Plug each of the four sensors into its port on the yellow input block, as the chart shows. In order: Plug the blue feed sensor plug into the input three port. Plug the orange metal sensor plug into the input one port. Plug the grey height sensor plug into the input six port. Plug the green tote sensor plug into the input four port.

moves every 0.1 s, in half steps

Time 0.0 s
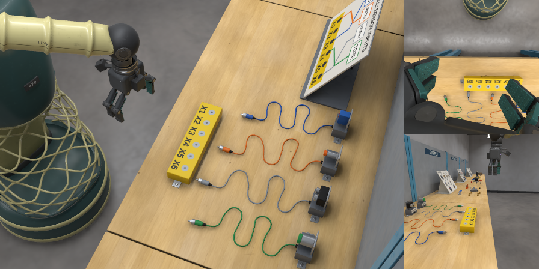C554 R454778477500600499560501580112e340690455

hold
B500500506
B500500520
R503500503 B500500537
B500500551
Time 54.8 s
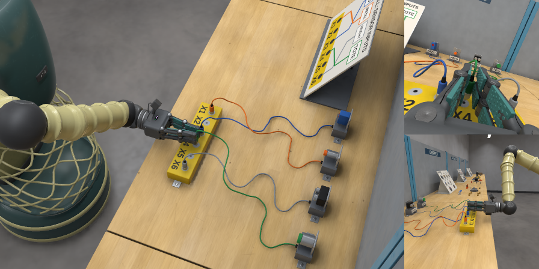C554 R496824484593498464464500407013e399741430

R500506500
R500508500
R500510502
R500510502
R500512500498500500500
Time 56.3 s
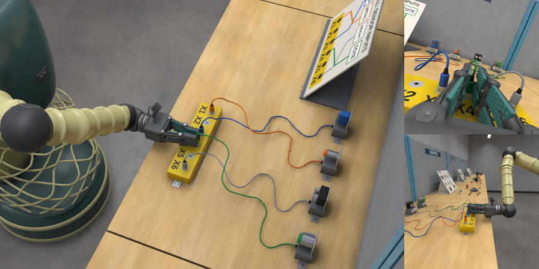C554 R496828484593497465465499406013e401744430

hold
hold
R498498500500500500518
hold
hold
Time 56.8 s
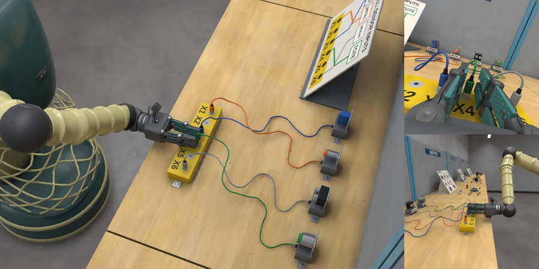C554 R496827484594498465465499406032e401744429

hold
R494498504
R480496510502500504500e494488504
R472492514504500510500
R470486514506500518500
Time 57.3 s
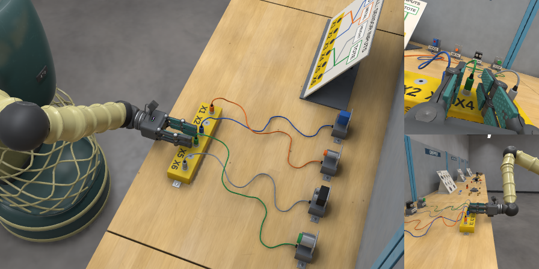C554 R492827486594501465465499406031e399741429

R472476512510500524500
R470466510512500528500
R472454512512500530505
R474446512512500532500
R478434510512500532540
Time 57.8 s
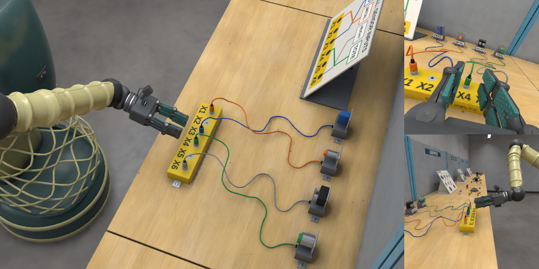C554 R484817489590528466465499407036e383727426

R480426506512500530540e414426507
R484426506510500524540e422434511
R490432506506500516537e438452509
R496448502504500510523e458470505
R498464500
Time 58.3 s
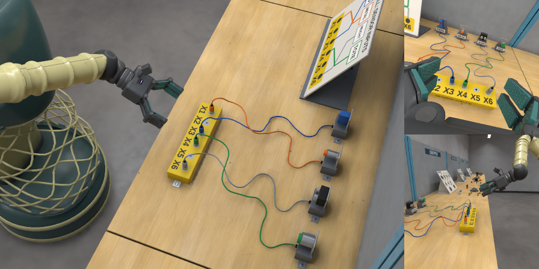C554 R480799490582547469465500406112e365712428

R498480500500500502500
hold
R502498500
hold
hold
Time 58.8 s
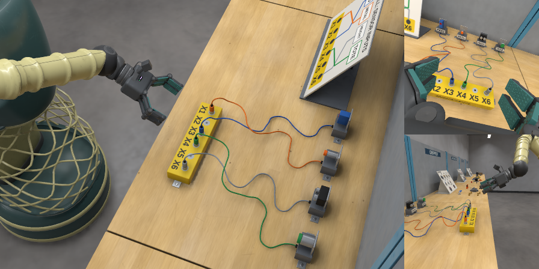C554 R480796490582548469465499406112e363711428

hold
hold
R502500504
hold
hold
R498500498
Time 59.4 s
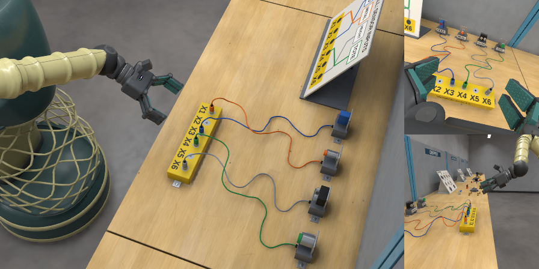C554 R481796490582548469465499407112e364711429

hold
R500500500
hold
hold
hold
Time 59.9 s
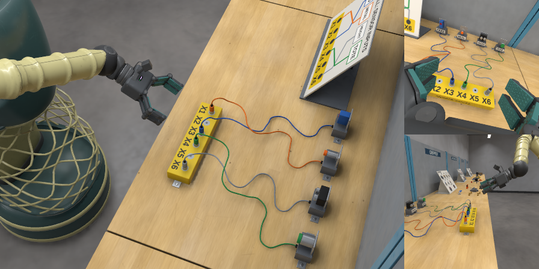C554 R480796490582548469465499406112e363711429

hold
hold
hold
hold
hold
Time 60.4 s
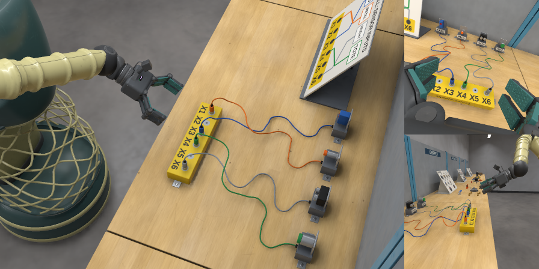C554 R480796490582548469465499406112e363711428

done
